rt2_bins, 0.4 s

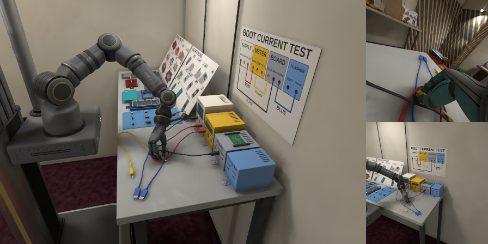R 401 -174 14, 13 -29 -95, -81 -59 7, 6, tips 14 29 105, 17 48 106, 3 48 105. Base. Camera 307 -847 541, 22 84 -49, 97 -24 2

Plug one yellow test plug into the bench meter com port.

0 125 133 129 128 128 128 255 128 128 128 128 128 128 128 128 128 128 128 128
